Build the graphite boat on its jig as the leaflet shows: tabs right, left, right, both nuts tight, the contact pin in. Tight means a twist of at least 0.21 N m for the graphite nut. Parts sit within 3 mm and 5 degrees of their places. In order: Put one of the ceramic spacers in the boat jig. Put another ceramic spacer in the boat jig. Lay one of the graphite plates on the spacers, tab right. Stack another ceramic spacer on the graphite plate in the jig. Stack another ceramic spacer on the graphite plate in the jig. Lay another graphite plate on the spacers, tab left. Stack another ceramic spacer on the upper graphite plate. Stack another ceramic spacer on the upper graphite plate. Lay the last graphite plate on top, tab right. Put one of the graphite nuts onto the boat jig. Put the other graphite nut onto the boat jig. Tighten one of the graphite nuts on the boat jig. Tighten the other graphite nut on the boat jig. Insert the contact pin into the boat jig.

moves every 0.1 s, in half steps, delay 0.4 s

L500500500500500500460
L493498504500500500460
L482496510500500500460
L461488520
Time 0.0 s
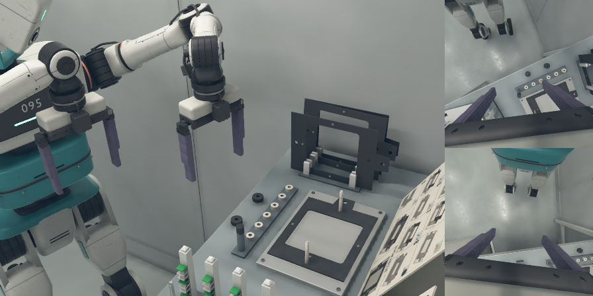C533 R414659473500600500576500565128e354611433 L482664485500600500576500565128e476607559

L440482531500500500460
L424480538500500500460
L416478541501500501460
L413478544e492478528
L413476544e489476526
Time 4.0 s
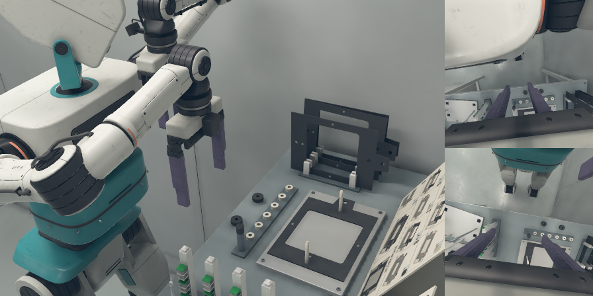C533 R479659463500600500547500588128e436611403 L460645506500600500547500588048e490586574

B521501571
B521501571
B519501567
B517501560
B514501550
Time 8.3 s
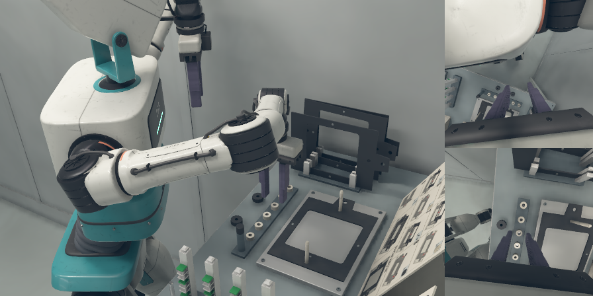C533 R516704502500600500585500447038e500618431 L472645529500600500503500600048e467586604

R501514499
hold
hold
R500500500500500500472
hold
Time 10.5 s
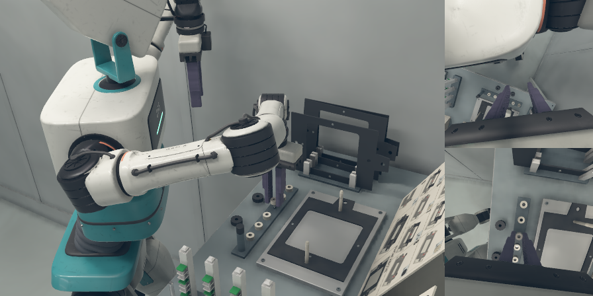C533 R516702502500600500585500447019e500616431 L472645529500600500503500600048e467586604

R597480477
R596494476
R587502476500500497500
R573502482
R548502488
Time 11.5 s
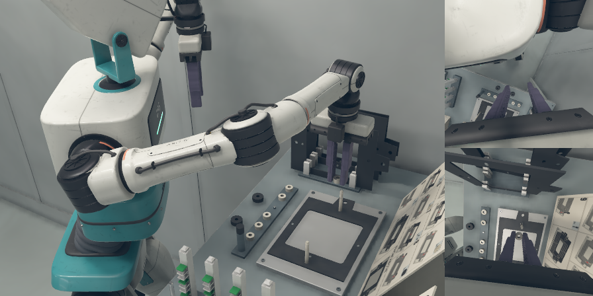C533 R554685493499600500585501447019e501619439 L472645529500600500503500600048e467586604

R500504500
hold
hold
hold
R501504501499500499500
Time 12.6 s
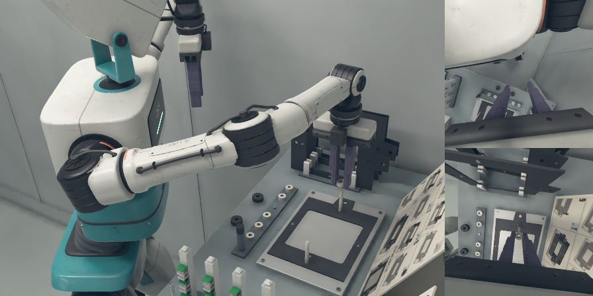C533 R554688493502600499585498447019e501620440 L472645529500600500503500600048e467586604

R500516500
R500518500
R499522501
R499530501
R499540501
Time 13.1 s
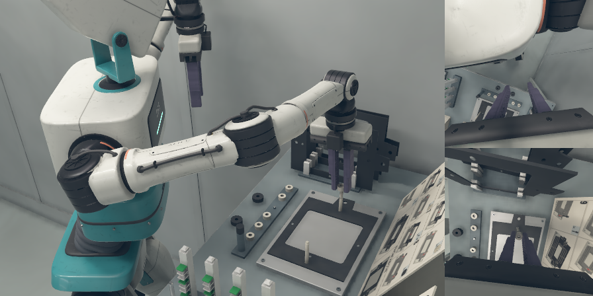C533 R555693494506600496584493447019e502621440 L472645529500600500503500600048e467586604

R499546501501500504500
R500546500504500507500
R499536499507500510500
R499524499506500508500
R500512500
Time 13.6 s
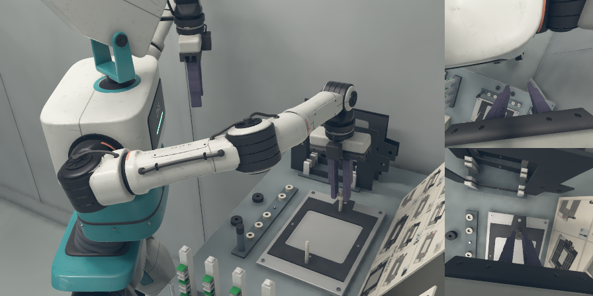C533 R555703494506600496584493447019e502626441 L472645529500600500503500600048e467586604

R500504500501500501500
hold
hold
R500500500500500500513
hold
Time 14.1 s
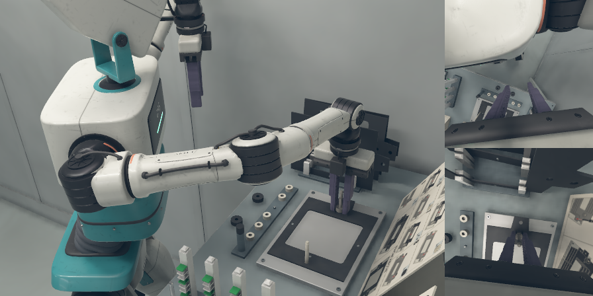C533 R555708494500600500585500447019e503631441 L472645529500600500503500600048e467586604

hold
hold
R500496500
R500486500
R500468500
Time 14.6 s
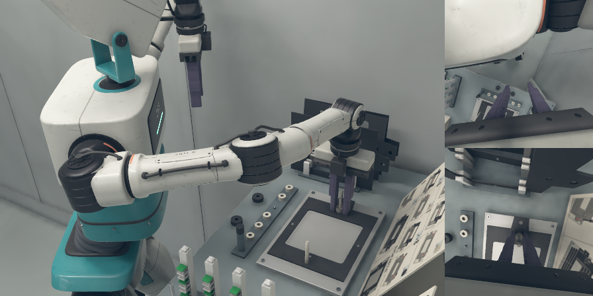C533 R555708494500600500585500447032e503631441 L472645529500600500503500600048e467586604

R500442500
R497424500499500499506
R486424500e491452494
R469440500e490456482
R442472497e491466461
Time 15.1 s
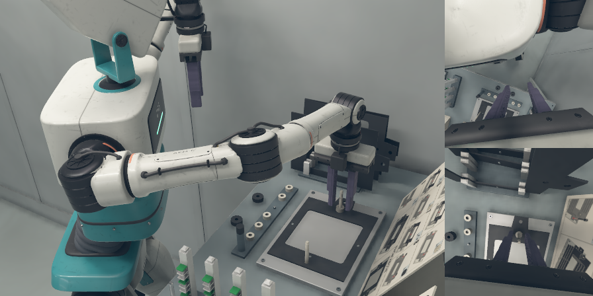C533 R555701494500600501585500447032e503627441 L472645529500600500503500600048e467586604

R419500497500500503500
R405516497
R401522499
R400522497
R400524497
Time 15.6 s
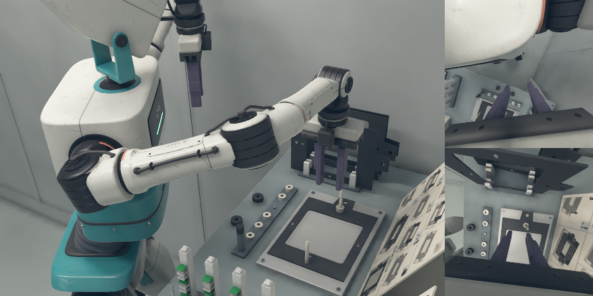C533 R541690494500600500585500447038e500617433 L472645529500600500503500600048e467586604

R411530497
R426538498
R453538499
R477530500
R493518502
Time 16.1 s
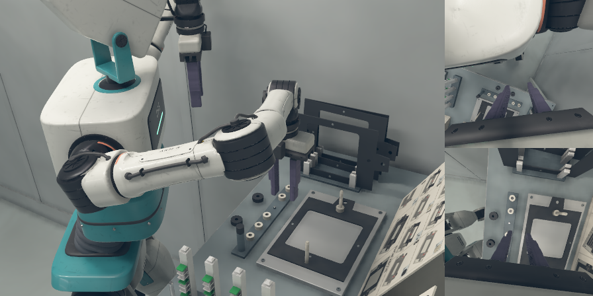C533 R515697493501600500585499447038e497615422 L472645529500600500503500600048e467586604

hold
hold
hold
R500506500
R500514500
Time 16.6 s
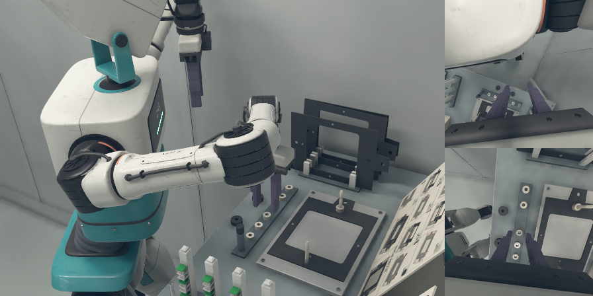C533 R510702493500600500585500447038e498617421 L472645529500600500503500600048e467586604

R500526500e503506506
R500534500
R500530500
R500520500
R500510500
hold
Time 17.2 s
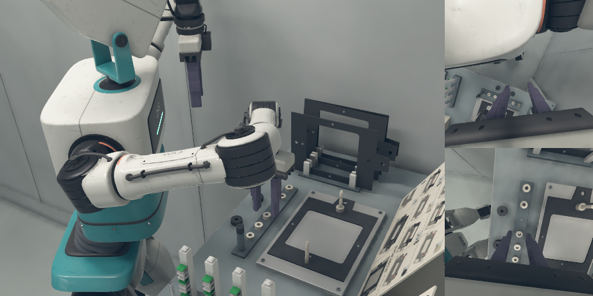C533 R510708493500600500585500447038e499619422 L472645529500600500503500600048e467586604

hold
R500498500500500500472
hold
hold
hold
hold
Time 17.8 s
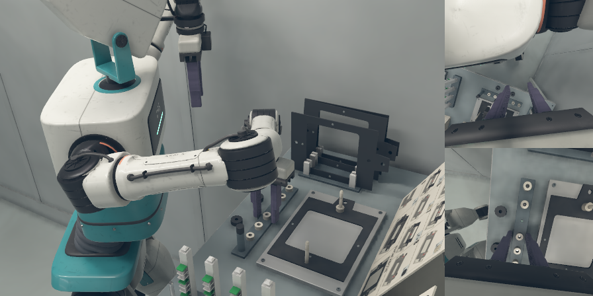C533 R510710493500600500585500447037e499620423 L472645529500600500503500600048e467586604

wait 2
R500490500
R500474500
R501452499
R504434493
R510424476
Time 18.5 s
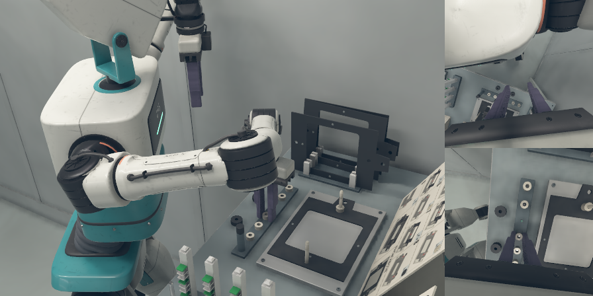C533 R510709493500600500585500447019e499620422 L472645529500600500503500600048e467586604

R516424455
R524438432
R533454417
R537476410e467496437
R537492410
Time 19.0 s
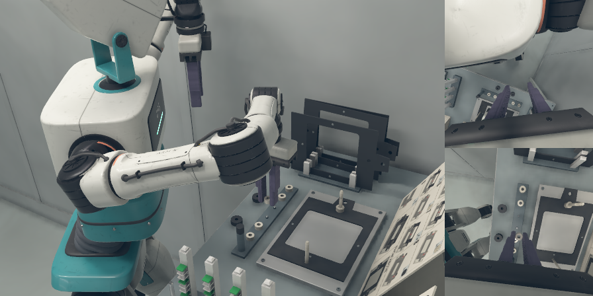C533 R513690486500600500585500447019e495612416 L472645529500600500503500600048e467586604

R537500410
R535500412
R530502423
R523502439
R514502463
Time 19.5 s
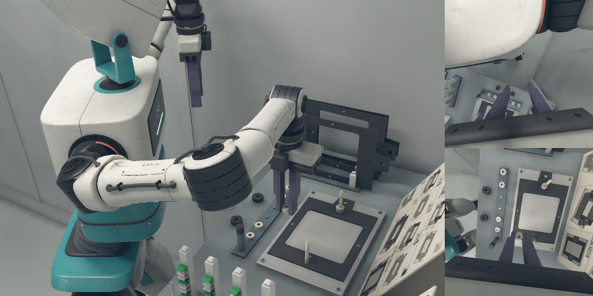C533 R522685464500600501585501447019e486613398 L472645529500600500503500600048e467587604

R507502484
R503504497
R500506500
R500506500
R500506500
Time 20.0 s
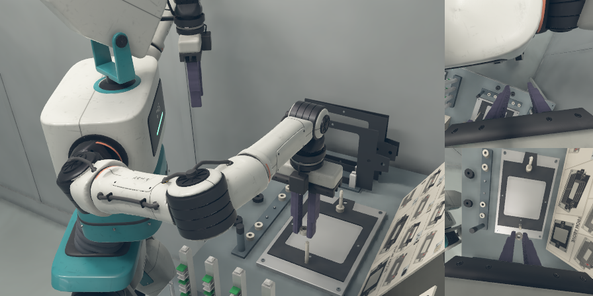C533 R527686450499600500585501447019e481616391 L472645529500600500503500600048e467587604

hold
R500502500
hold
hold
hold
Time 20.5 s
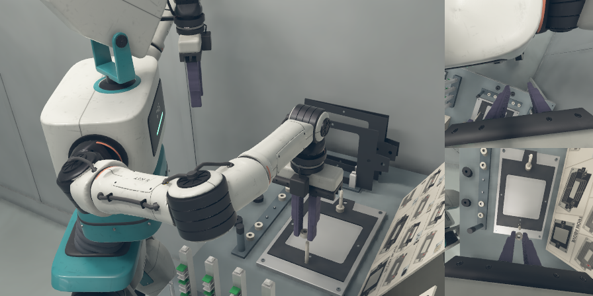C533 R527687450500600500585500447019e481616391 L472645529500600500503500600048e467587604

R503502503500500497500
R503506506499500496500
R504512507496500493500
R506516508494500492500
R506518508496500493500
R504518504497500494500
R501516501
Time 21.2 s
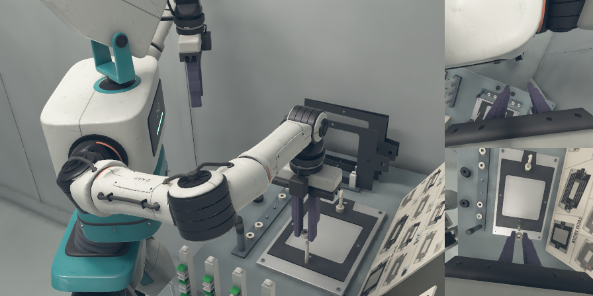C533 R528689451503600498585497447019e482616391 L472645529500600500503500600048e467587604

R500516503e503498503
R499518501
R499520501
R499530501
R499540501
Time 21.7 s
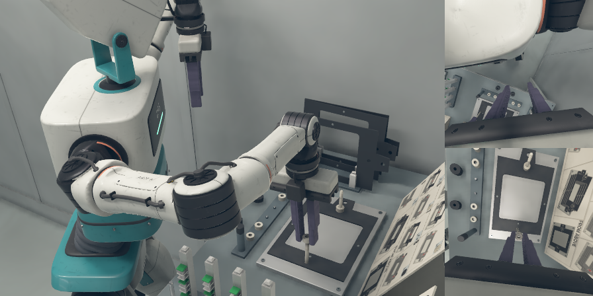C533 R529694452507600496584492447019e483617393 L472645529500600500503500600048e467586604

R499548501503500506500
R499546501506500508500
R500536500506500508500
R500524500504500507500
R500512500503500503500
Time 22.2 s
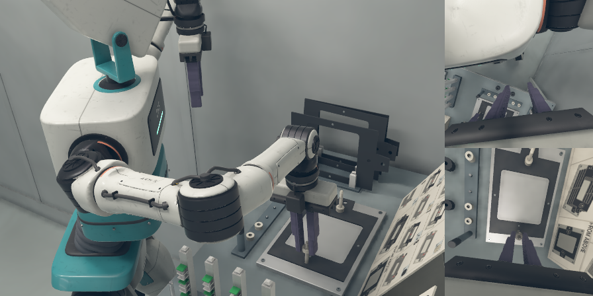C533 R529704452505600497584494447019e485621393 L472645529500600500503500600048e467586604

hold
hold
hold
R501500499499500501513
hold
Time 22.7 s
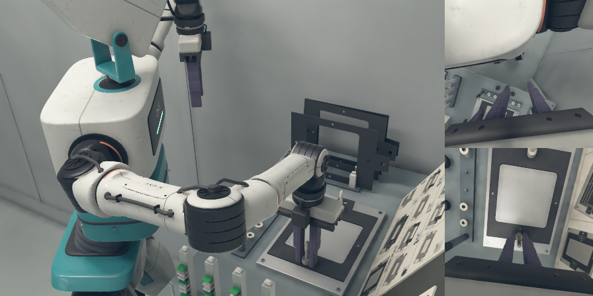C533 R529708452500600500585500447019e486625393 L472645529500600500503500600048e467586604

R500500500500500500500
hold
hold
hold
R500494500
R500482500
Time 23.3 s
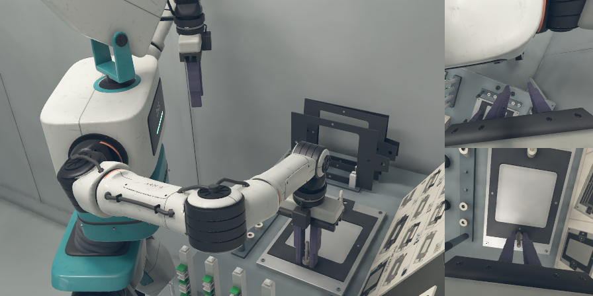C533 R529708452500600500585500447032e486624393 L472645529500600500503500600048e467586604

R500464500500500500514
R500442500
R497418500
R489402497e482454499
R476396496
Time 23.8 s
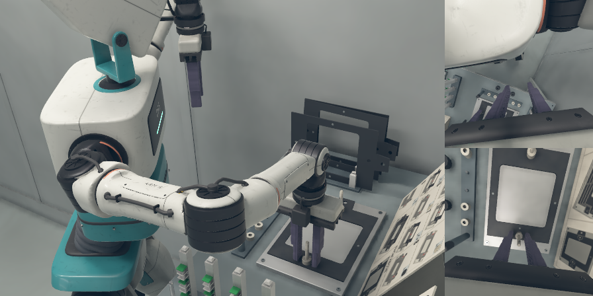C533 R529704452500600500585500447046e485623392 L472645529500600500503500600048e467586604

R465400493
R463420492
R473450493
R484476496
hold
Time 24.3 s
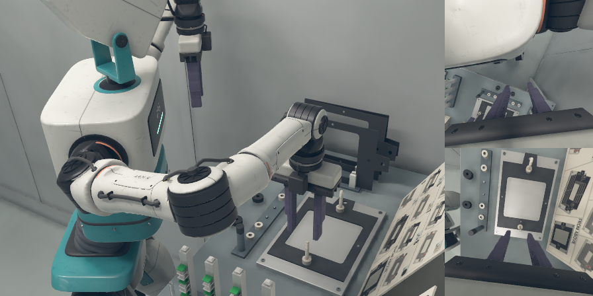C533 R524678451501600500585500447046e479612390 L472645529500600500503500600048e467587604

hold
hold
hold
R502504507503496500500
R506508517504492499500e503496503
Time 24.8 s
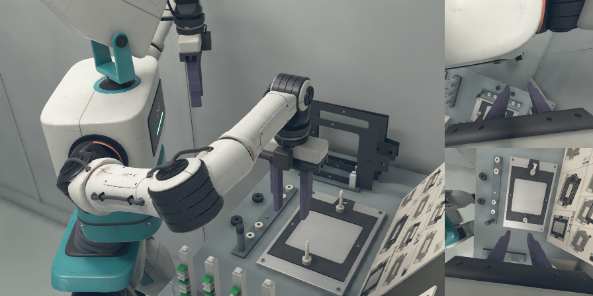C533 R520671450500600500585500447046e477610389 L472645529500600500503500600048e467587604

R512512528508488497500e504498504
R516518541514482494500e506500506
R519522549518478493500e506502506
R522524560521474490500e509502508
R525526569524470487500e511508508
R528526577527466484500e513508510
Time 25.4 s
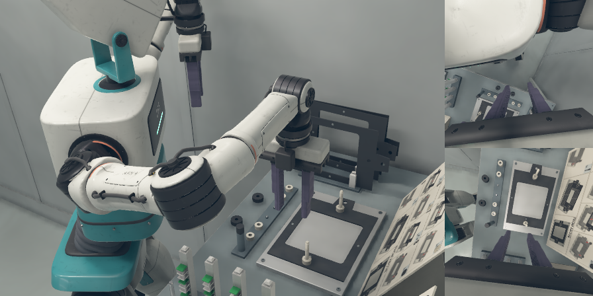C533 R522674455502600505588501453046e478610390 L472645529500600500503500600048e467586604

R530524584528464480500e514508511
R531520589529464476500e514510511
R531518591531462471500e514512511
R532512593532462467500e514512511
R532506593533464463500e516512513
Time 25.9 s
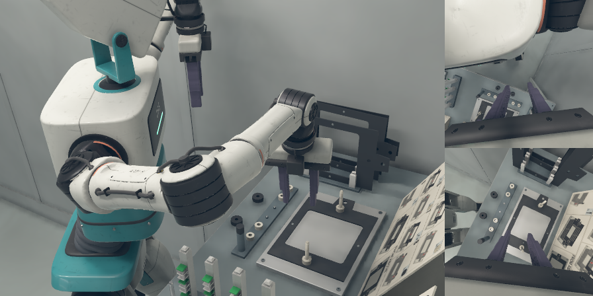C533 R529681476509595531598496483046e481611393 L472645529500600500503500600048e467586604

R531500589532466459500e514512511
R529494582530468454500e514514514
R531488575530472451500e514514514
R531484566529476450500e516514515
R529480556525482449500e516514515
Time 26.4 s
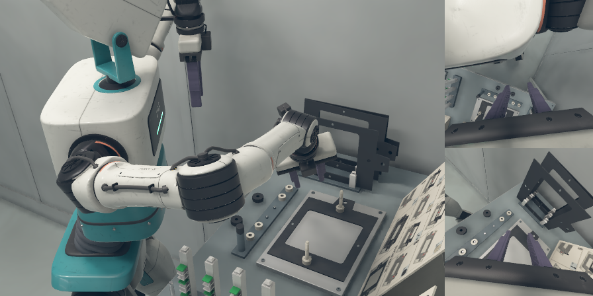C533 R537684499519579558595469510046e486614398 L472645529500600500503500600048e467586604

R526476545522486449500
R523474536520490447500e513514515
R522474527518494450500e512508517
R521472518515498453500e512510517
R517474511512502456500e510510513
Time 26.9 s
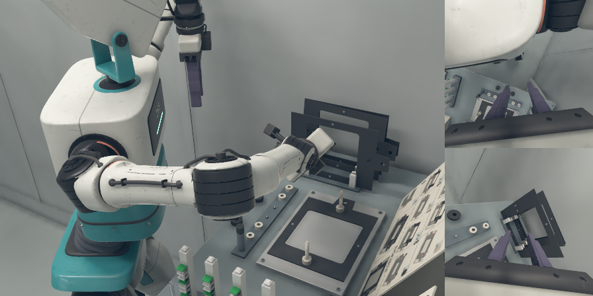C533 R545680517533549580567427517046e490619402 L472645529500600500503500600048e467586604

R514476505511504460500e510512513
R513478501509504465500e509510511
R510480498508506469500e507510510
R507484498505506474500e506508508
R506488497503504480500e504504507
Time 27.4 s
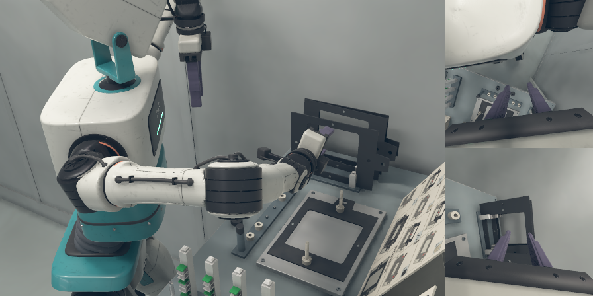C533 R551673523546519587528404507046e493621406 L472645529500600500503500600048e467586604

R504490496503504486500e504506507
R503494497503502491500e501502501
hold
hold
R503500506
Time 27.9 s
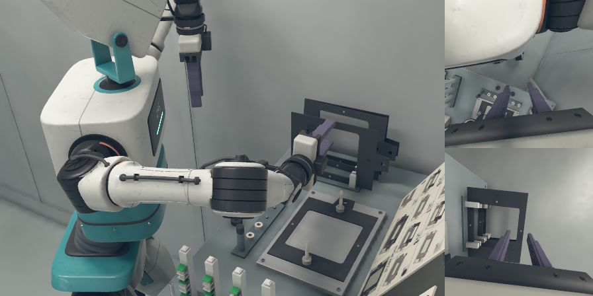C533 R553668522552502585503400501046e495623408 L472645529500600500503500600048e467586604

R509500514e506516506
R514500522e509526508
R519498527e510520515
R517498528e512510525
R516500524
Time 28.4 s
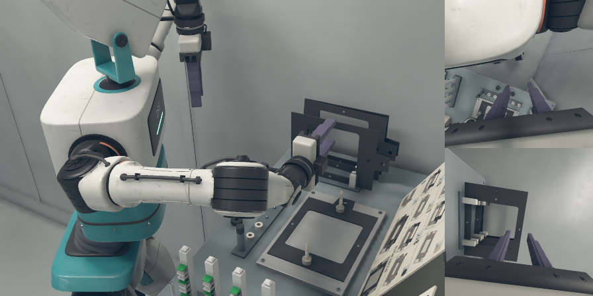C533 R554668523553500585500400500046e496625409 L472645529500600500503500600048e467586604

R510500515
R506500508
R503500506
hold
hold
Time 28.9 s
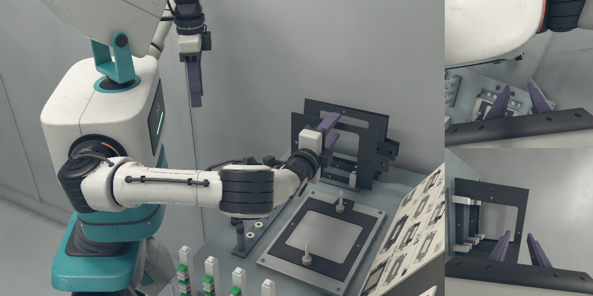C533 R558668530553500585500400500046e498628414 L472645529500600500503500600048e467586604

R501500499500502500463
hold
hold
hold
hold
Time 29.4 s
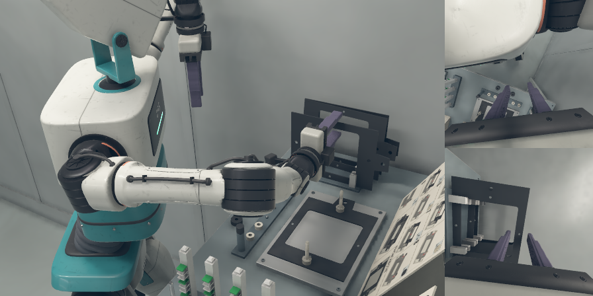C533 R559668531553500585500400500046e498628415 L472645529500600500503500600048e467586604

hold
hold
hold
R500496500
R500490500
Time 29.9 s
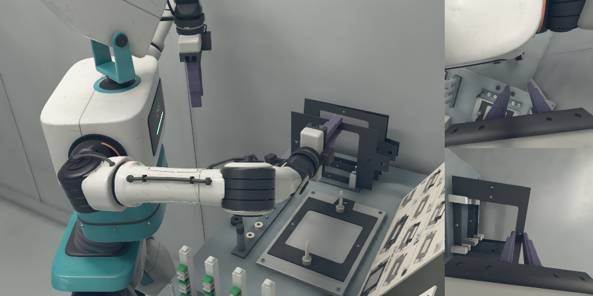C533 R559668531554500584501400500019e498628415 L472645529500600500503500600048e467586604

R499482499
R499470499
R500458500
R500450500
R499452501
R499464501
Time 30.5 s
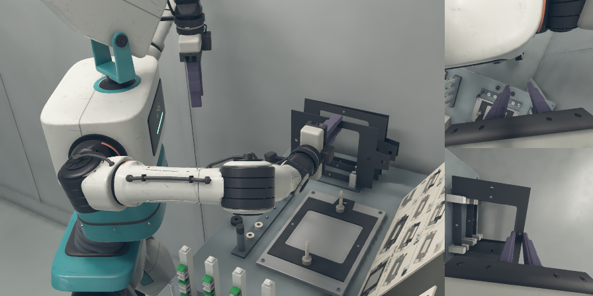C533 R559665531554500584501400500019e498625414 L472645529500600500503500600048e467586604

R500478500
R501490499
hold
hold
hold
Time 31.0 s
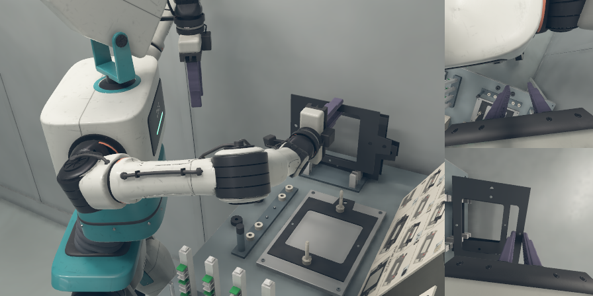C533 R558654531553500584500400500019e496618413 L472645529500600500503500600048e467586604

R501498499497500503500
R503496494493500507500
R508492489486500517500
R511490483481500526500
R514490477475504534500
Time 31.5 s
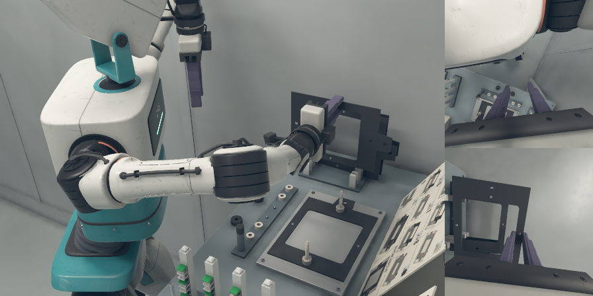C533 R559653530553501585501400501019e495618413 L472645529500600500503500600048e467586604

R517494469471506541500
R516500463470508546500
R516508457471512547500
R516516452472518548500
R513520449475522548500
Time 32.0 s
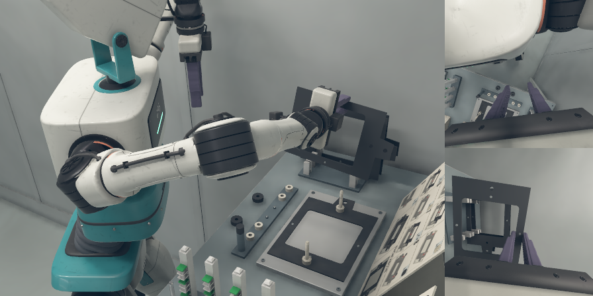C533 R562651525550532580529406520019e489602413 L472645529500600500503500600048e467586604

R511526446477524547500
R508534440477528544500e506494537
R506540436478532543500e515510525
R505546432479534541500e521524518
R499548429479536538500e521530510
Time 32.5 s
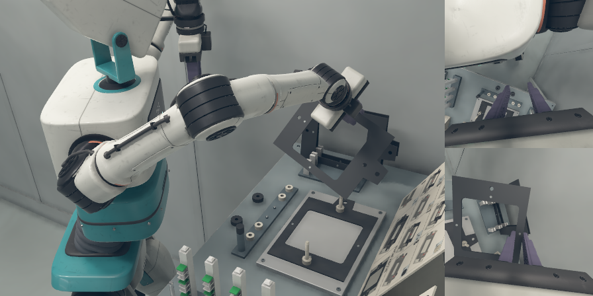C533 R566657510536574557574440530019e486592423 L472645529500600500503500600048e467586604

R496552427479540536500e521534504
R492552422481544531500e520530500
R488552421482546530500e516526498
R483550422481548529500e514526497
R480548422481548526500e513524496
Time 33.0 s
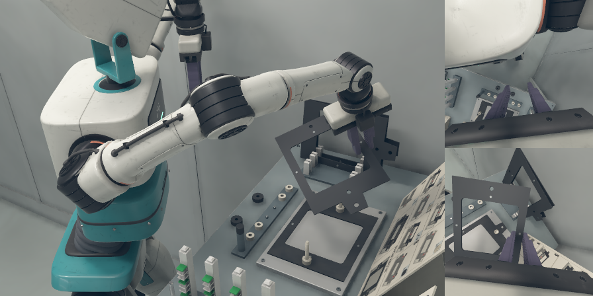C533 R566670491520593531597477507019e491599427 L472645529500600500503500600048e467586604

R478544425482546521500e508520489
R475540431483544517500e507518484
R477532444485538513500e505516486
R482522458487530510500e504514490
R488514475493518507500
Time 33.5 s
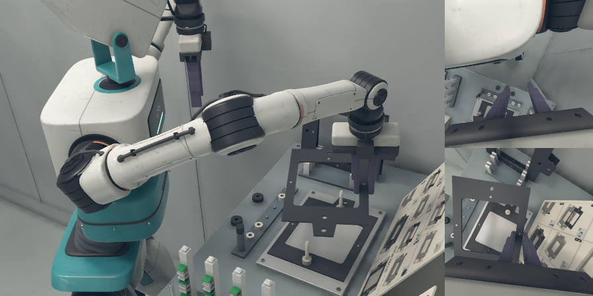C533 R562682471507599510595497469019e494605424 L472645529500600500503500600048e467586604

R493510487497510503500
R497510494499504501500
R500510500
R500512503
R500510500
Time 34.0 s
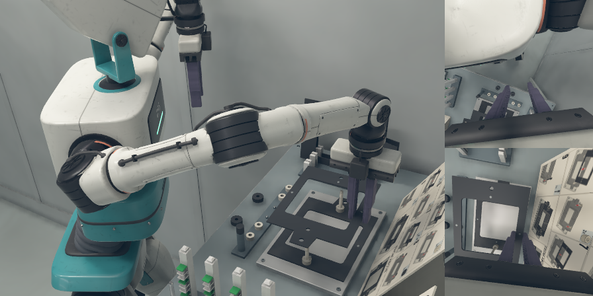C533 R557688461500600500585500447019e495608421 L472645529500600500503500600048e467586604

R499506499
R500504500
hold
hold
hold
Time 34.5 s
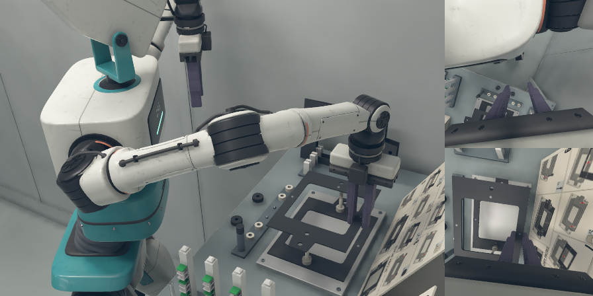C533 R558691461500600500585500447019e495609421 L472645529500600500503500600048e467586604

R500500500
R500504500
R500510500
R500512500
R500512500
R500512500
